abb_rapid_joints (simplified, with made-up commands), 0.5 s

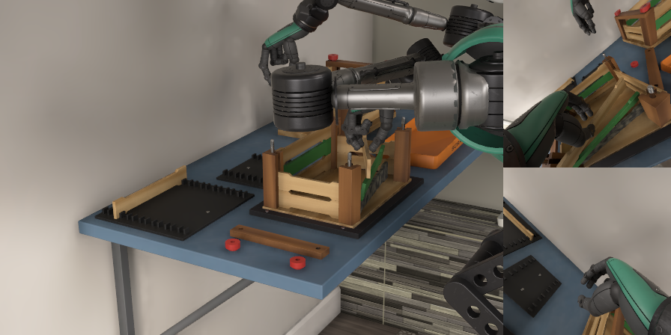R joints 91 37 -65 80 61 -75 29, 670 -164 189, -1 0 -100, 98 18 -1, 20, tips 15 29 124, 24 64 125, 6 64 125, -10 40 66, -22 39 59. L joints 98 27 -91 137 46 -103 104, 376 -4 127, 9 1 -100, -100 0 -9, 15, tips 15 -36 123, 23 -65 125, 6 -65 125, -10 -40 66, -21 -39 60. Torso joints 193. Base. Camera -284 1435 667, 51 -79 -35, -84 -54 -3
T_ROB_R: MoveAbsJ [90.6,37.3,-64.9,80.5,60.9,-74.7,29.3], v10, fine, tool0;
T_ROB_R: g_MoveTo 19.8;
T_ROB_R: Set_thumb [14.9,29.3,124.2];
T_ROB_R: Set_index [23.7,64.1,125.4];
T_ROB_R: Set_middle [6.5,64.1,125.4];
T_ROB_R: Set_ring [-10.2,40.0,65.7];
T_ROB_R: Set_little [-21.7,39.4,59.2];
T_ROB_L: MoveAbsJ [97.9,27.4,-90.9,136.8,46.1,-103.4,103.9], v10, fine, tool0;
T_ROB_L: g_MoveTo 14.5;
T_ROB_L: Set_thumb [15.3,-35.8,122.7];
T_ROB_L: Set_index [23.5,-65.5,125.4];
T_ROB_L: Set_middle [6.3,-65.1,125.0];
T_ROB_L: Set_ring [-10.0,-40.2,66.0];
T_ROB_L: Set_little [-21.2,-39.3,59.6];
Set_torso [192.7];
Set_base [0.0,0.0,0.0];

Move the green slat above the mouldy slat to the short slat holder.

T_ROB_R: MoveAbsJ [90.6,37.2,-64.9,80.4,60.9,-74.7,29.2], v10, fine, tool0;
T_ROB_R: g_MoveTo 20.0;
T_ROB_R: Set_thumb [14.6,29.6,124.2];
T_ROB_R: Set_index [23.8,64.3,125.5];
T_ROB_R: Set_middle [6.5,64.3,125.5];
T_ROB_R: Set_ring [-10.2,39.9,65.7];
T_ROB_R: Set_little [-21.4,39.4,58.6];
T_ROB_L: MoveAbsJ [97.9,27.4,-90.9,136.7,45.9,-103.4,103.8], v10, fine, tool0;
T_ROB_L: g_MoveTo 21.0;
T_ROB_L: Set_thumb [14.8,-29.1,124.2];
T_ROB_L: Set_index [23.5,-65.7,125.5];
T_ROB_L: Set_middle [6.3,-65.3,125.1];
T_ROB_L: Set_ring [-10.0,-40.3,65.9];
T_ROB_L: Set_little [-21.0,-39.3,59.7];
Set_base [0.3,0.0,0.0];
